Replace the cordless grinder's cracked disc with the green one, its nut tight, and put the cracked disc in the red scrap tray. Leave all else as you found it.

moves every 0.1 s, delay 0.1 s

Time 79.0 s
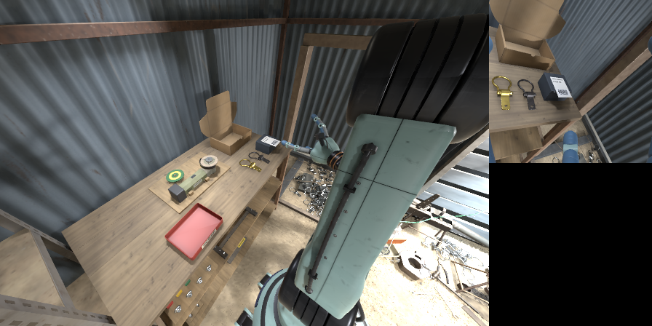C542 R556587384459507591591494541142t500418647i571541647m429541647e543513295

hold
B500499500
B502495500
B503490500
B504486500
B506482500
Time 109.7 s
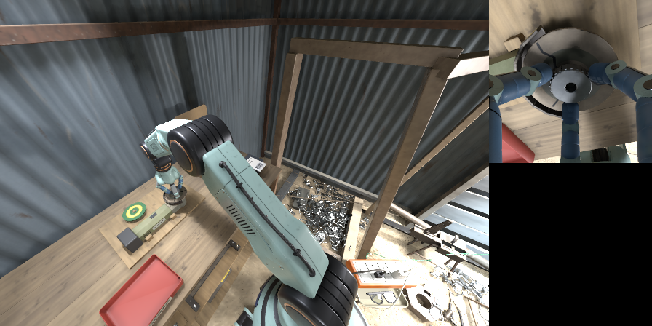C542 R420650369500600500600500510039t500473646i524514646m477513646e479550320

R500500500500494500500t500504500i500499500m501500500
R500500500500489500500t500502500i497498499m503498499
R500500500500479500500t500505498i491494496m509496497
R500500500500468500500t500509496i486491494m514493494
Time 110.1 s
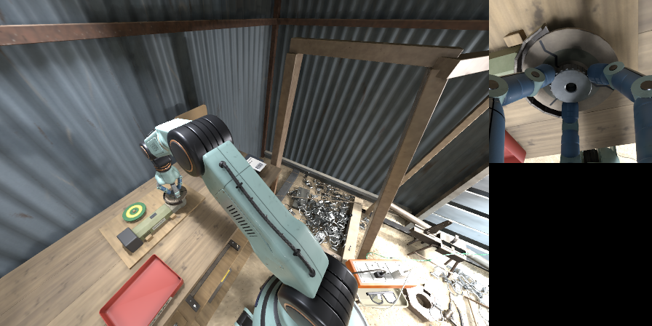C542 R420650369500600500598500519035t500475647i522514647m477513647e479550320

R500500500500458500500t500510496i486491494m514493494
R500500500500451500500
R500500500500447500500i487492494
R500500500500446500500
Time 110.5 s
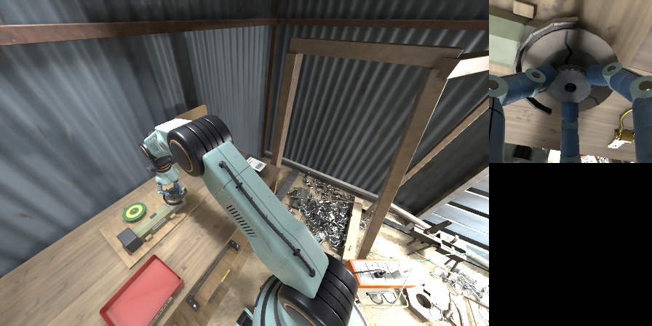C542 R420650369500600500569500572033t500476646i521513646m478512646e479550320

R500500500500446500500m514494494
R500500500499446500500
R500500500499446500500
R500500500500447500500
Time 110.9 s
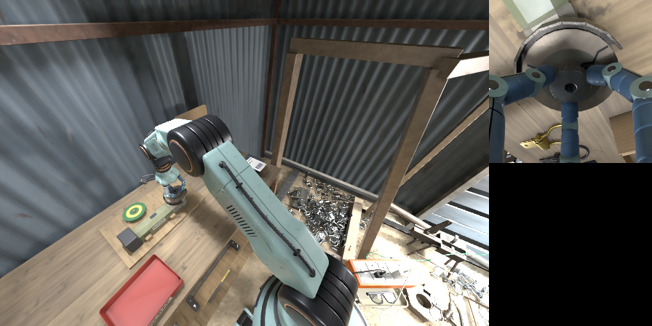C542 R420650369500600500494500600033t500476646i521513646m478512646e478550320

R500500500500447500500
R500500500500446500500
R500500500499446500500
R500500500499446500500
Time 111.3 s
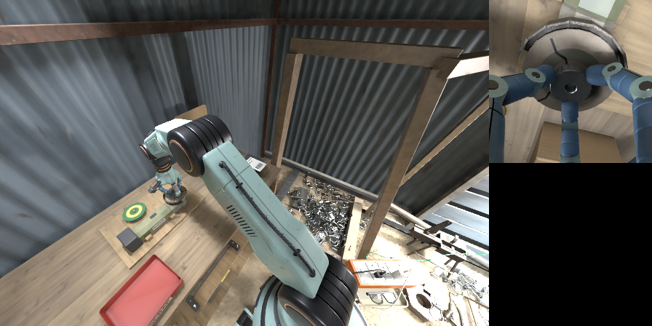C542 R420650369500600500424500565033t500476646i521513646m478512646e479549319

R499500500500446500500
R499500500500447500500
R500500500500447500500
R500500500500446500500
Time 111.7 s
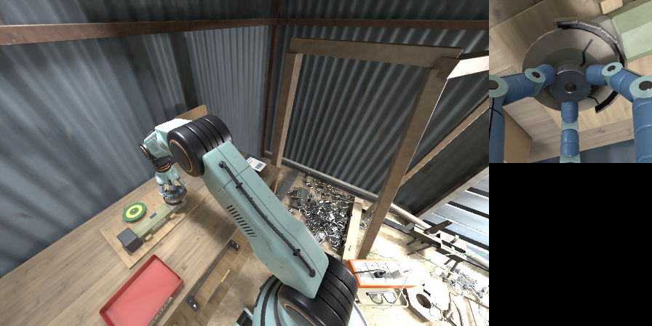C542 R420650369500600500401500488033t500476646i521512646m478511646e478550320

R500500500500447500500
R499500500499447500500
R499500500499446500500i488491494m514495494
R500500500500446500500
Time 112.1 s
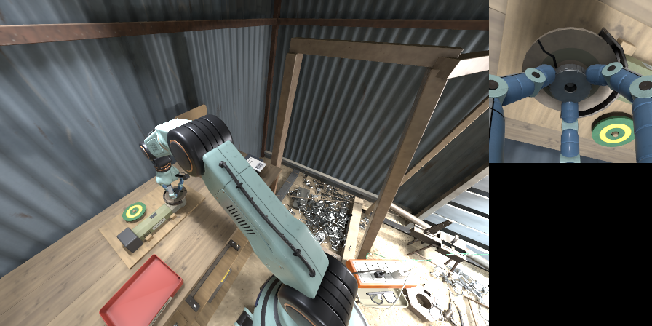C542 R420650370500600500440500420033t500476646i521512646m479511646e478550320

R500500500500446500500
R500500500500446500500
R500500500500447500500
R500500500499451500500
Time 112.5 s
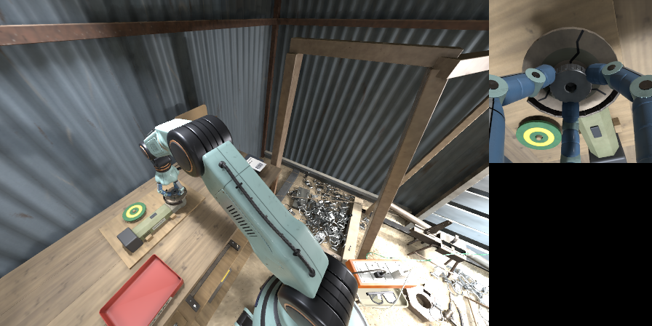C542 R420650370500600500519500402033t500476646i522512646m479512646e478550320

R500500500499469500500
hold
hold
R500500500500500500500
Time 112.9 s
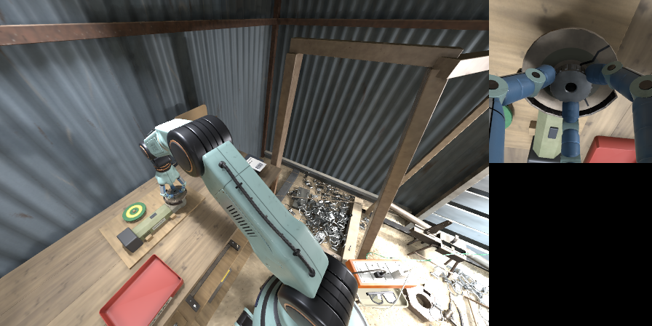C542 R420650369500600500562500421033t500476646i522512646m479512646e478550320

Rt500507497i490495496m510495496
R500500500500501500500t500502499i496498499m503498499
R500500500500503500500t500499500i501500500m499501500
R500500500500508500500t500497500i503501500m497502500
R500500500500516500500t500495500i504502500m496502500
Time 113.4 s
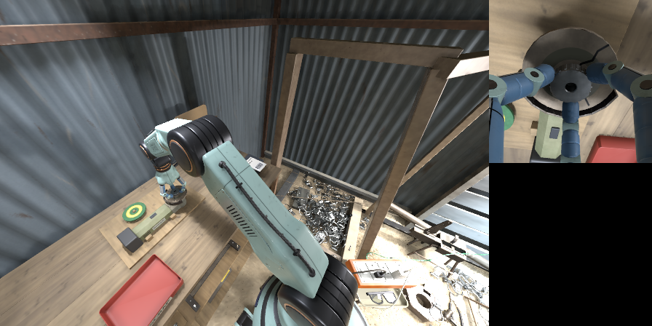C542 R420650369500600500559500419036t500474646i523512647m478513646e478550320

R500500500500532500500t500494500i504504500m495502500
R500500500500548500500t500496500i503503500
R500500500501555500500
R500500500501556500500
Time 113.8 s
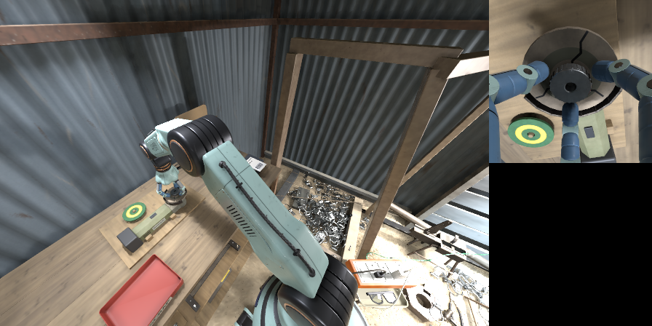C542 R420650370500600500506500400047t500468646i527516647m473515646e479550320

R500500500500556500500
R500500500500557500500
R500500500500556500500
R500500500500556500500
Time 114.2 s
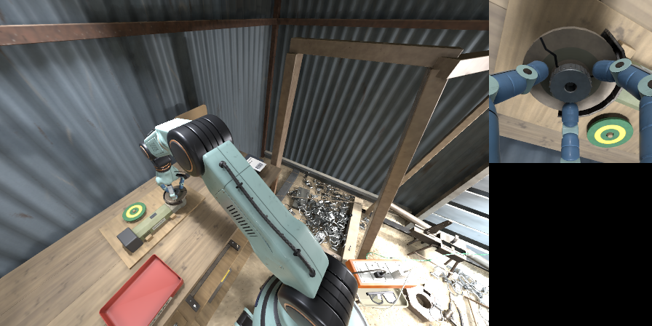C542 R420650369500600500428500430047t500468646i528516647m473515646e479549319

R500500500500555500500
R500500500500556500500
R500500500500556500500
R500500500500556500500
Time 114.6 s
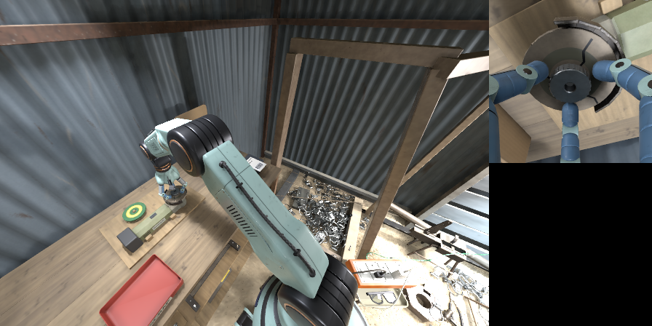C542 R420650369500600500400500508047t500468646i528516647m473515646e479549319

R500500500500557500500
R500500500500556500500
R500500500500557500500
R500500500500556500500
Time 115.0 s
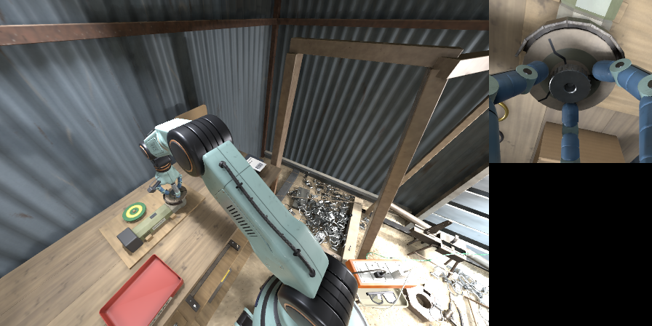C542 R420650369500600500441500581047t500468646i528516647m473515646e479549319

R500500500500556500500
R500500500500557500500
R500500500500555500500
R500500500500556500500
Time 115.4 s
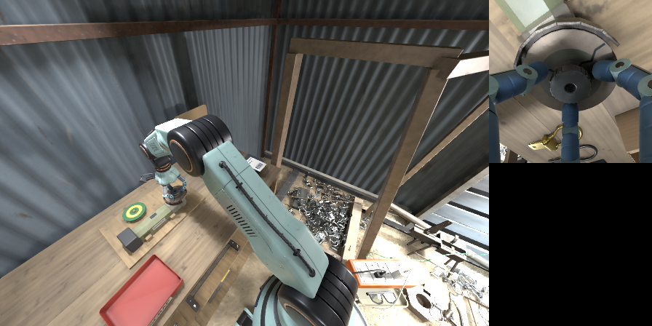C542 R419650369500600500523500597047t500468646i528516647m473515646e479550320

R500500500501556500500
R500500500501557499500
R500500500500556500500
R500500500500553500500
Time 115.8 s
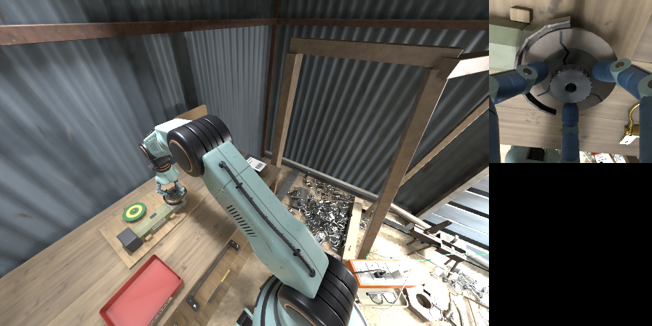C542 R419650369500600500589500546047t500468646i528516647m473515646e478550320

R500500500500532500500
R500500500
hold
hold
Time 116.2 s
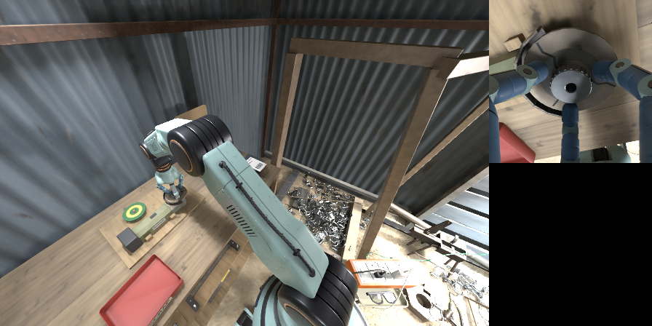C542 R420650370500600500600500509047t500468646i528516647m473515646e479550320

Rt500504500i495497500m504498500
R500500500500499500500
R500500499500498500500t500504501i495497500
R500500499500497500500t500504500i495497499m504498500
R500500500500494500500t500505500i498499500
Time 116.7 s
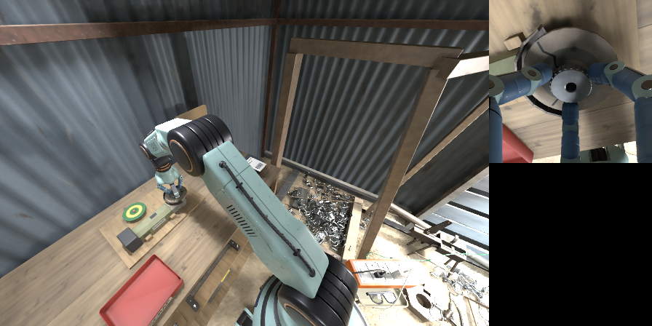C542 R420650369500600500599500511038t500473647i523513647m476514646e479549319

R500500500500489500500t500505500i499500500m504498501
R500500500500479500500t500501500i498498499m501500500
R501500500500468500500t500505498i493494497m506497497
R501500500500457500500t500508496i488491494m511494494
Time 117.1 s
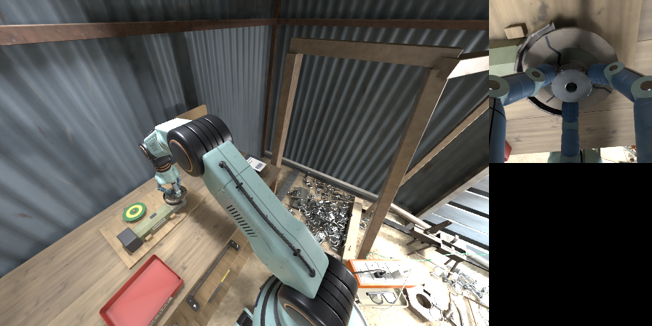C542 R420650369500600500594500535035t500475647i522514647m478513647e479549319

R500500500500450500500t500510496i487492494m512494495
R500500500500448500500t500511496i486492494m512494495
R500500500499447500500t500511496i486491494m513494495
R500500500499447500500
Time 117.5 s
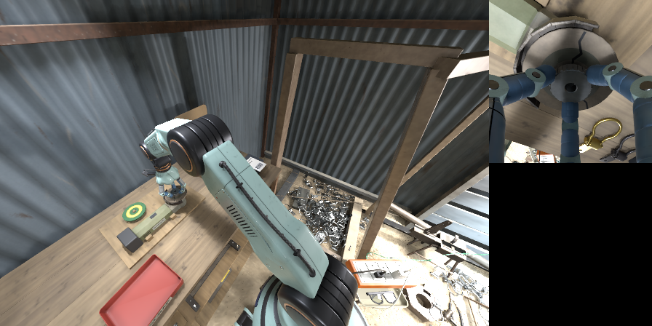C542 R420650369500600500544500590033t500476646i521513646m479512646e479549319

R500500500500446500500t500510496m513494494
R500499500500446500500
R500499500500447500500
R500500500499446500500
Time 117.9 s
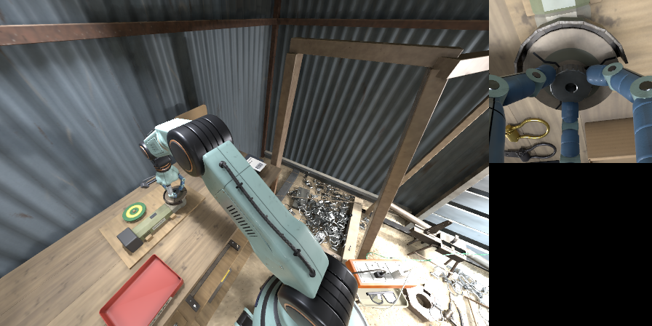C542 R420650369500600500465500594033t500476646i521513646m479512646e479549319

R500500500499446500500
R500500500500447500500
R500499499500446500500
R500499499500447500500
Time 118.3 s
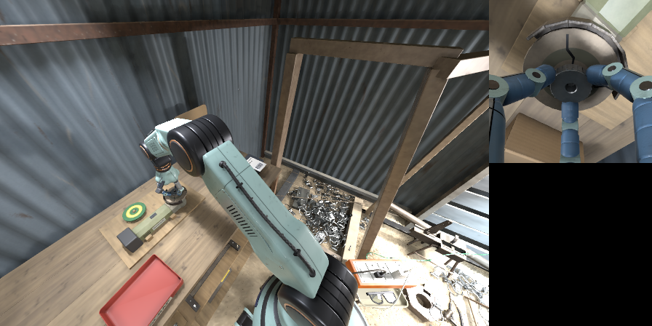C542 R420650369500600500408500538033t500476646i521513646m479512646e479549319

R500500500499446500500i488490494m514494494
R500500500499447500500
R500500499500446500500
R500499499500447500500
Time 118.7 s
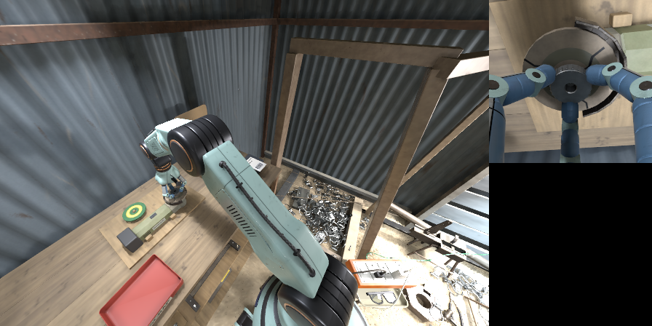C542 R420650369500600500409500459033t500476646i521513646m479512646e479549320

R500499499500446500500
R500499499500446500500
R500499500500446500500
R500499500499446500500
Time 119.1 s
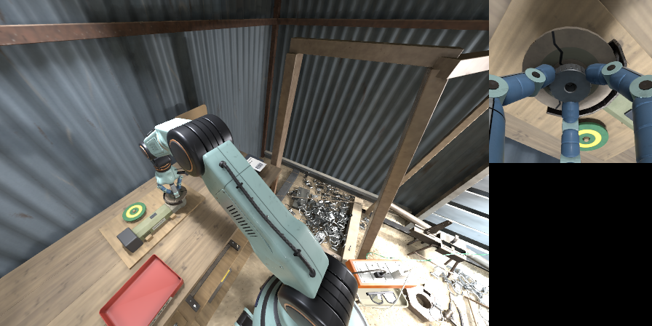C542 R420650369500600500468500405033t500476647i521512646m479512646e479549319

R500498500499447500500
R500498500500447500500
R500498500500450500500
R500499500500469500500
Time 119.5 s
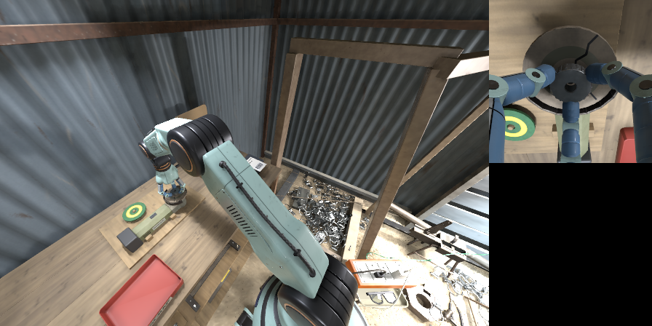C542 R420649369500600500546500411033t500476647i522512646m480512646e479549319

hold
Ri486493494m512494495
hold
R501498500
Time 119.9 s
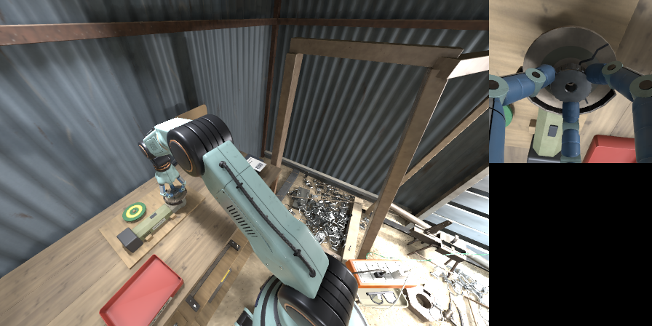C542 R420649369500600500562500421033t500476646i522512646m480512646e479549319

R501490499500502500500
R504482497500504500500
R513483490500509500500
R524489482500515500500
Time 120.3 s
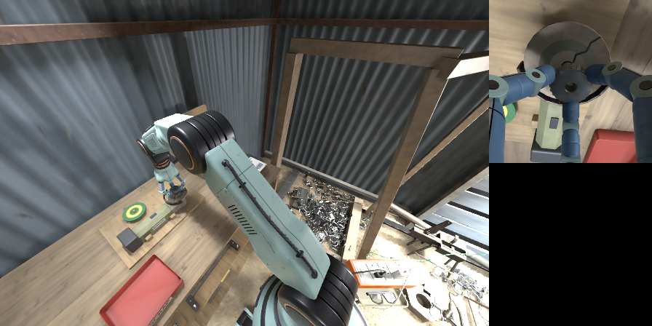C542 R421644368500600500558500419033t500476646i522512646m479512646e480547318

R533494475500522500500
R538499471500528500500
R539501470500532500500
R540502469499534499500
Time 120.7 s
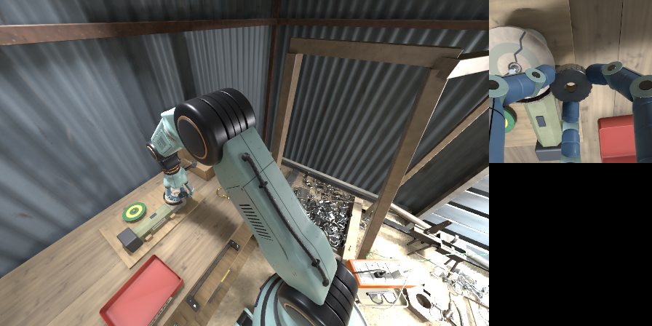C542 R436643357499600501524501403033t500476646i522512646m479512646e489534311

R539504470499533499500
R537510472500533499500
R529524478500533499500t500511495m511493495
R518537486499530500500
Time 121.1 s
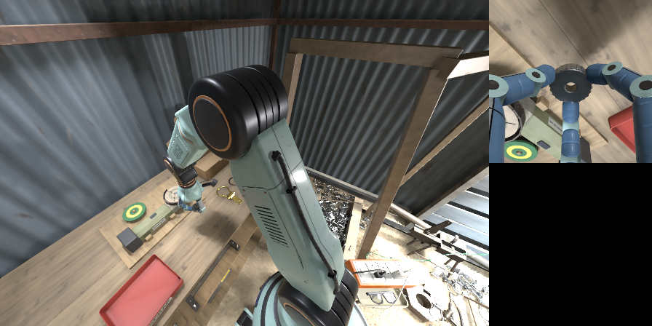C542 R453647344500600501473501404033t500476646i522512646m479512646e498524304

R508544494499525500500
R503546498500520499500
R501539499500511499500
R500531499500504500500
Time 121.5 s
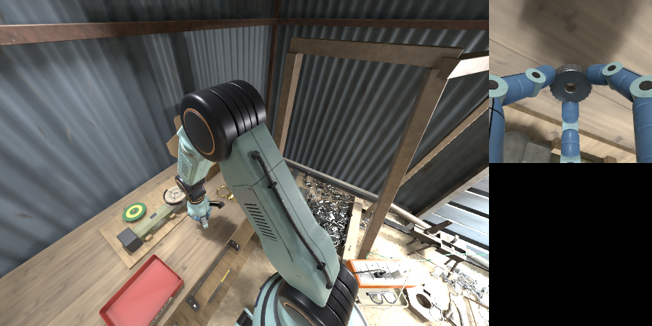C542 R456666341500600500442500419033t500476646i521513646m479512646e493530309

R500522500
R500515500
R500508500
R500502500
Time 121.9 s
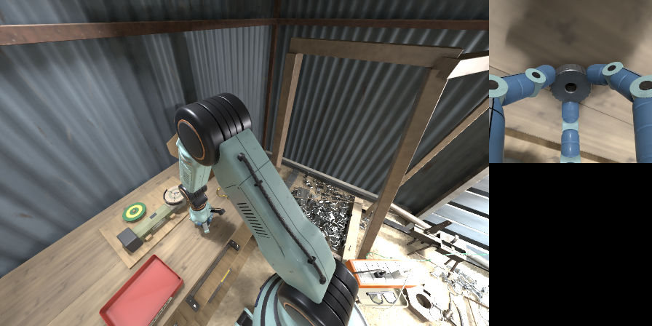C542 R456675341500600500440500420033t500476646i521513646m479512646e488537314

hold
hold
R500500500500499500500t500508497i490494495m509495496
Rt500503499i496498499m503498499
R500499500t500499500i501500500m499500500
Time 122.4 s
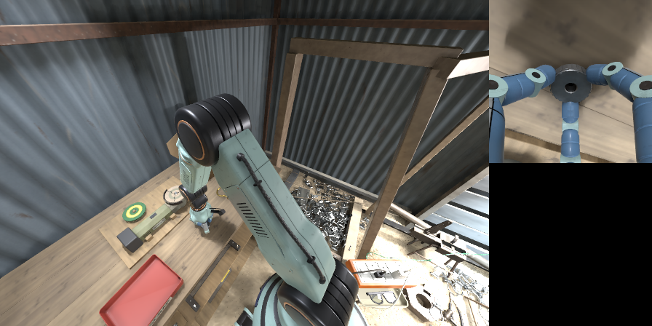C542 R456675342500600500441500419033t500476646i521513646m479512646e487537314

R500497500t500497500i503501500m497501500
R500490500500501500500t500495500i504502500m496502500
R500480500t500483500i515508499m485509500
R500470500499502501500t500473500i523513500m477514501
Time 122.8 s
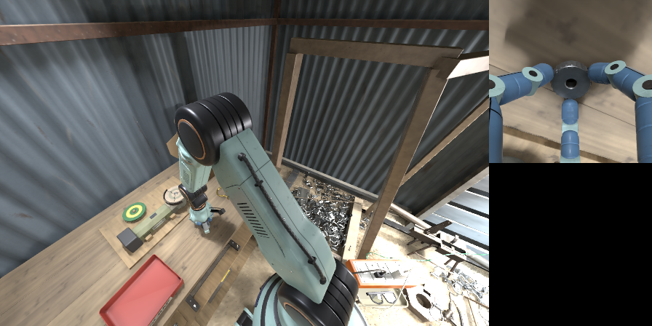C542 R456673342500600500441500420039t500473646i524514647m476513646e488536313

R500462501497504502500t500467500i529517500m470518500
R501454502492510504500t500473500i525515500m475515500
R499449503487516507500
R493450507482521508500i507504499
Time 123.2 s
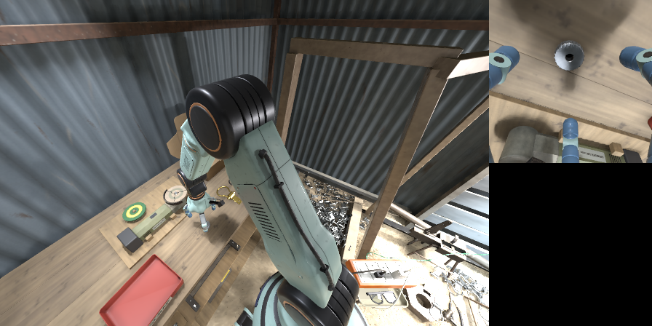C542 R456656342496600494434493425109t500437647i554531648m446531647e497527308

R485454513478523508500
R473467521475524507500
R464481527472525505500
R460494530471524503500
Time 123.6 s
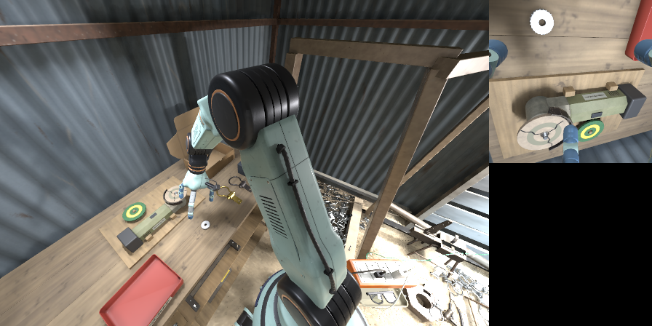C542 R449637346479593469416466457124t500431647i561535647m440535647e502526312

R460501530473521502500
R462504528475518501500
R465505526478515500500
R470506522483511500500
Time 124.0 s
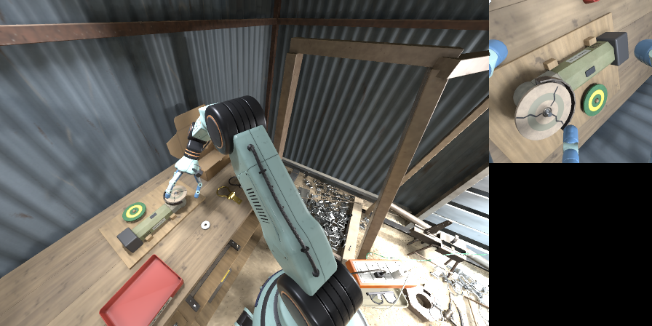C542 R431634358463574444410456502124t500430647i561535647m440535647e495546330

R475507518487508500500
R481512512490506500500
R488516507494504500500
R495511503
